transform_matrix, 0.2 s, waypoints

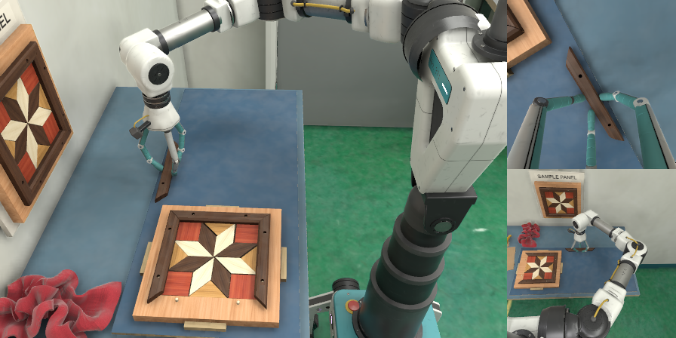R 595 -183 21, 0 0 -100, 51 -86 0, 31, tips 0 -20 199, 21 12 200, -18 10 199. Base. Camera 336 621 799, 4 -72 -70, -100 -4 -2
matrix: 0.860 0.510 0.005 0.595 0.510 -0.860 0.000 -0.183 0.004 0.003 -1.000 0.021; gripper: 0.031; thumb: 0.000 -0.020 0.199; index: 0.021 0.012 0.200; middle: -0.018 0.010 0.199
base: 0.000 0.000 0.000

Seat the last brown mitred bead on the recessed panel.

matrix: 0.849 0.529 -0.001 0.593 0.529 -0.849 -0.001 -0.179 -0.002 0.000 -1.000 0.043; gripper: 0.016; thumb: 0.000 -0.017 0.199; index: 0.014 0.007 0.198; middle: -0.014 0.010 0.198
